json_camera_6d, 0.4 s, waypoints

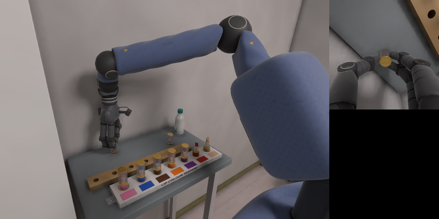R -220 139 772, -2 93 37, -15 36 -92, 19, tips 0 -21 177, 15 21 178, -15 20 178. Base. Camera 469, 2 -93 -37
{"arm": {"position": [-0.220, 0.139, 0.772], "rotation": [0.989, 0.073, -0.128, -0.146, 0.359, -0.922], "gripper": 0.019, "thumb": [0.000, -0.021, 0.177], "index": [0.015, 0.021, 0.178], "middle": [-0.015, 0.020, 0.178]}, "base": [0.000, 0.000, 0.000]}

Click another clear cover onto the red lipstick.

{"arm": {"position": [-0.220, 0.135, 0.771], "rotation": [0.990, 0.073, -0.124, -0.142, 0.355, -0.924], "gripper": 0.001, "thumb": [0.000, 0.000, 0.168], "index": [0.015, 0.005, 0.172], "middle": [-0.015, 0.005, 0.172]}, "base": [-0.001, 0.000, 0.000]}
